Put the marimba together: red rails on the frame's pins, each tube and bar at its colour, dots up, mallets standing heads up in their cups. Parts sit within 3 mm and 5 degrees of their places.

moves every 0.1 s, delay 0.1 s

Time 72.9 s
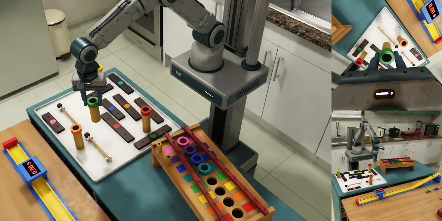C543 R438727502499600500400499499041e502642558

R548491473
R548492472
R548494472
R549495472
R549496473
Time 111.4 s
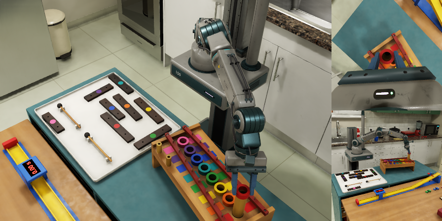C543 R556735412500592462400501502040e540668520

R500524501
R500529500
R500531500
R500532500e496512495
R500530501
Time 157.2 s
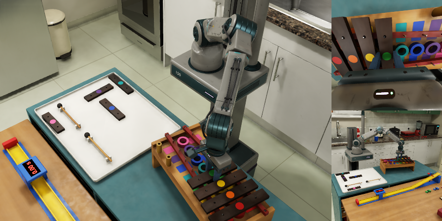C543 R539754444500600500451500587035e560665524

R499500500500500499504
hold
R500495501
R500487502
R494483510499497501500
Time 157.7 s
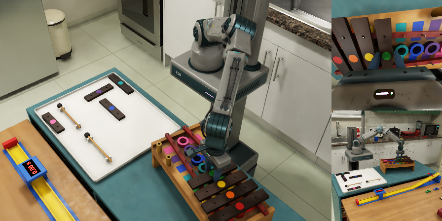C543 R538752445501600500451501587039e560663524

R487485521499493501500
R481489534500490501500
R476493543500488501461
R474497546499486501500
R473500547499485501500
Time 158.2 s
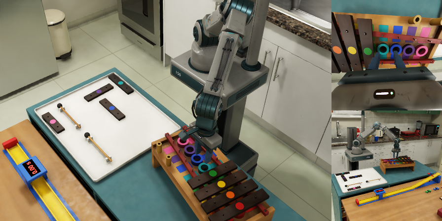C543 R528747463499600498435501576009e556647537

R473502547500486501500e489475526
R473503547500486501500e488478525
R474503547499486501500e485479525
R473504547499486501500
R473505547499486501500
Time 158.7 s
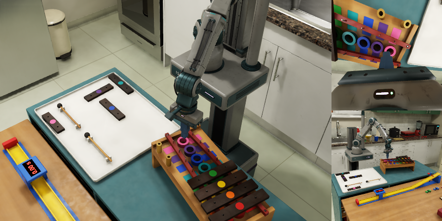C543 R513748488498600495417501556000e548635551

R474506546499486501500
R474506546499486501500
R474506546499486500500
R474507546499486500500
R474507546499486501500
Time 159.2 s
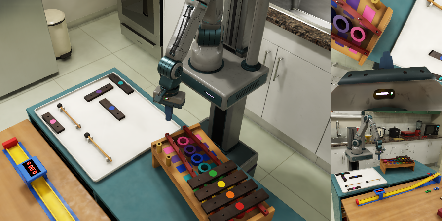C543 R499752513498600492406501533000e537628563

R474508546499486501500
R474508546499486500500
R474508546499485500500e480498517
R474508545498485500500e480499516
R475509545498486500500
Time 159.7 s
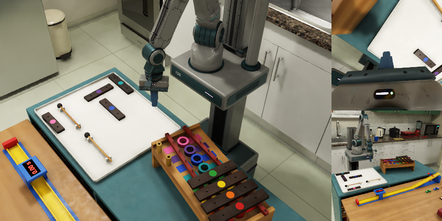C543 R485756538500599488400501507000e525626574

R474510546498486500500
R475510546499486500500
R475510546499486500500
R474511545498486499500
R474511545498486499500
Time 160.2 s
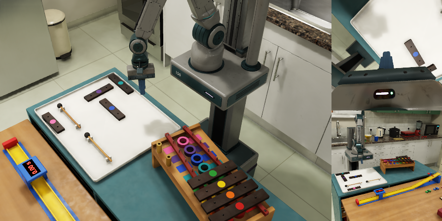C543 R471762563504599485402501481000e510628583

R474512546499485500500
R475512546499485500500e471511517
R475513545498486500500e470513518
R475514545498487499500e470515521
R475515545499486499500
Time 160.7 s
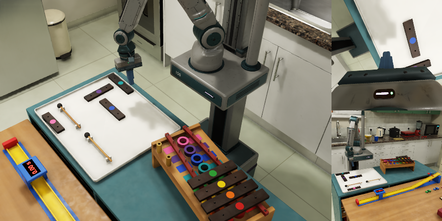C543 R457769588509598484410501456000e494634594

R475516544499486500500
R477517541499488500500
R480519537499489499500
R485518527499492500500
R492515515500495500500e486513516
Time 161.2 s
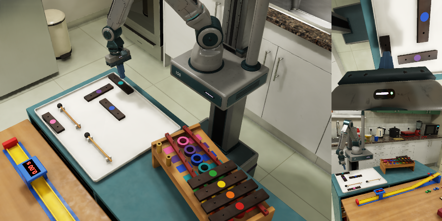C543 R445779609513598484422500437000e480645607

R497509507
hold
hold
hold
R499507500
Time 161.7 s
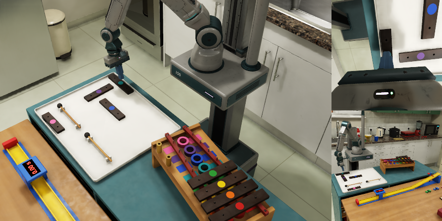C543 R445781610514598485423501436000e478647609

R499514500500500501500e492509508
R499517500e492510513
R500515500
R500511499
R500508499
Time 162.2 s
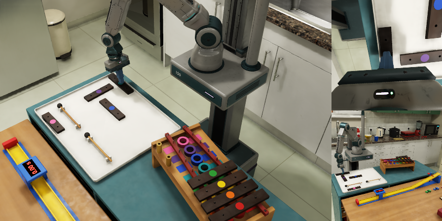C543 R445788610513598485423500436000e474651613

R500505500
R499503500
R496503497
R493503494
R492503492
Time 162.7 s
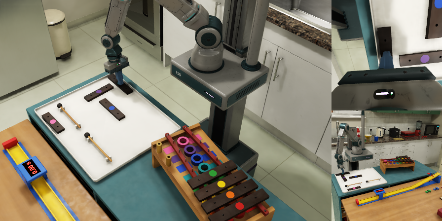C543 R443789609513598485423500436000e473652612

R492503492
R495503495
R498501498
R499495499
R500488499500500500540
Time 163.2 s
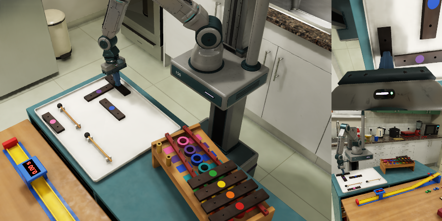C543 R441788607513598485423500436000e473653611

R503485497500500500540
R506487495499500500528
R506489494
R505489495
R504493497500500499500
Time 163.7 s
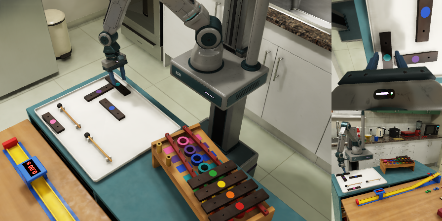C543 R443781605513598484423500436046e478647609

hold
hold
R499507500500500501500
R499514500
R500520500
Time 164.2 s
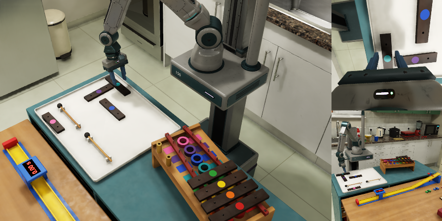C543 R443784604513598484423500436046e476649610

R500521500
R500517500
R500511500
hold
R500501500
